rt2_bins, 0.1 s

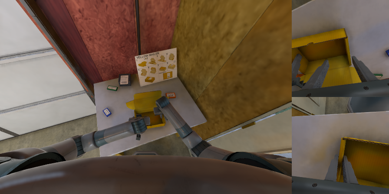R 475 -142 41, 6 -14 -99, -16 98 -15, 14. L 433 47 116, 51 5 -86, -9 100 0, 76. Base. Head 0 57. Camera 123 0 894, 54 0 -84, 0 -100 0

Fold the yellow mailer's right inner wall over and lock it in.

0 128 128 128 128 128 128 234 127 115 128 128 117 122 104 128 128 128 128 128
